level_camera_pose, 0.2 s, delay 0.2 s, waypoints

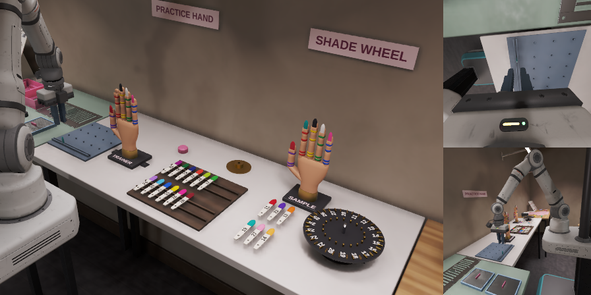R -541 650 1330, 1 100 0, 57 0 82, 14. Base. Camera 1558, 2 49 87, 100 -4 0
R365663582501600500557500582014 B500500500

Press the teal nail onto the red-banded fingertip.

R364674583500600500557500582015
